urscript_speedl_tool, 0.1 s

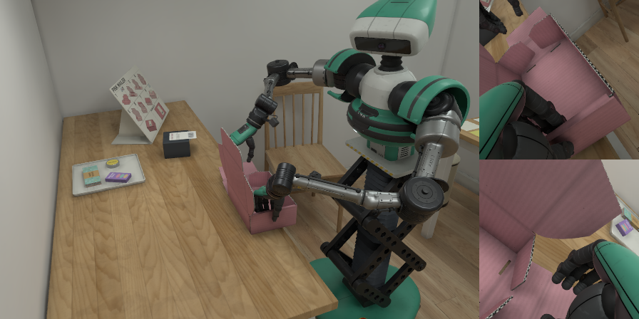R -8 657 1215, 1 100 2, -93 1 -37, 38, tips 15 20 124, 21 73 125, 4 74 125, -13 74 122, -27 75 109. L 84 703 946, -1 100 0, 30 0 -95, 3, tips 16 -36 124, 22 -54 126, 5 -54 125, -12 -55 120, -28 -53 109. Base. Camera 1605, -1 47 88, 100 2 0

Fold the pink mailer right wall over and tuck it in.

speedl(in_tool([0.015, 0.004, 0.135, 0.00, 0.00, 0.00]), a=5) # right
rq_move(154) # right
set_thumb([0.000, 0.000, 0.000]) # right
set_index([0.000, 0.010, 0.000]) # right
set_middle([0.000, 0.000, 0.000]) # right
set_ring([0.000, 0.000, 0.000]) # right
set_little([0.000, 0.014, -0.005]) # right
speedl(in_tool([0.000, 0.000, 0.000, 0.00, 0.00, 0.00]), a=5) # left
rq_move(255) # left
set_thumb([0.000, 0.000, 0.000]) # left
set_index([0.000, 0.000, 0.000]) # left
set_middle([0.000, 0.000, 0.000]) # left
set_ring([0.000, 0.000, 0.000]) # left
set_little([0.000, 0.000, 0.000]) # left
set_base([0.000, 0.000, 0.00])
